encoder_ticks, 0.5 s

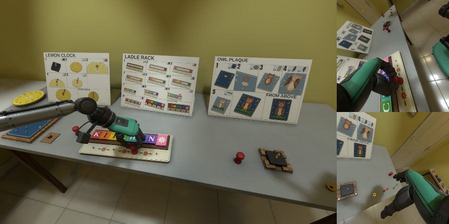R joints 115 90 -85 126 -114 101 -106, 421 -412 270, -1 0 -100, 69 -72 -1, 96, tips 15 -12 123, 21 106 124, 4 106 125, -13 107 122, -28 104 102. L joints 88 76 -95 112 107 -49 -48, 443 230 60, 4 4 -100, -29 96 2, 18, tips 15 -30 124, 24 -64 124, 5 -63 124, -10 -42 56, -22 -42 51. Torso joints 232. Base. Head 11 32. Camera 149 17 494, 75 17 -63, 20 -98 -3
3359,3076,1077,3480,751,3192,844,96,15,-12,123,21,106,124,4,106,125,-13,107,122,-28,104,102,3053,2914,970,3327,3261,1489,1502,18,15,-30,124,24,-64,124,5,-63,124,-10,-42,56,-22,-42,51,232,0,0,2048,2178,2407

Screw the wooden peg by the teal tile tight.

3359,3077,1077,3481,752,3192,844,96,15,-12,123,21,106,124,4,106,125,-13,107,122,-28,104,102,3048,2706,1006,3089,3406,1098,916,3,16,-42,120,23,-58,123,6,-58,123,-10,-43,56,-21,-41,51,232,0,0,2048,2179,2406
